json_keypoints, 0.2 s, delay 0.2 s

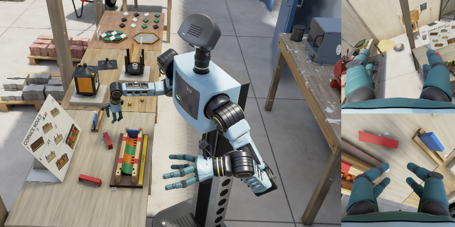R 287 -491 141, 7 -20 -98, 14 -97 20, 36, tips 19 -26 131, 19 26 131, -19 26 131, -19 -26 131. L 387 367 579, 82 -52 -23, -57 -75 -33, 112, tips 19 66 131, 19 -66 131, -19 -66 131, -19 66 131. Base. Camera 748 982 1368, -39 -68 -62, -88 47 3
{"right": {"points": [279.2, -467.9, 258.8, 283.5, -464.6, 135.7, 291.0, -518.4, 147.0], "thumb": [18.7, -25.9, 131.1], "index": [18.6, 25.8, 131.0], "middle": [-18.6, 26.1, 131.0], "ring": [-18.6, -26.1, 131.0]}, "left": {"points": [287.8, 429.1, 607.6, 349.1, 317.4, 557.6, 423.9, 416.6, 601.3], "thumb": [18.6, 66.1, 131.0], "index": [18.6, -66.1, 131.0], "middle": [-18.6, -66.1, 131.0], "ring": [-18.6, 66.1, 131.0]}, "base": [0.0, 0.0, 0.000]}

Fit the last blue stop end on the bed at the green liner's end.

{"right": {"points": [335.0, -529.0, 249.7, 318.0, -540.2, 128.1, 351.6, -583.6, 140.5], "thumb": [18.6, -25.8, 131.1], "index": [18.6, 26.5, 130.9], "middle": [-18.6, 26.2, 130.9], "ring": [-18.6, -26.5, 131.0]}, "left": {"points": [288.1, 428.7, 607.4, 349.5, 317.0, 557.5, 424.3, 416.3, 601.2]}, "base": [0.0, -0.1, 0.000]}
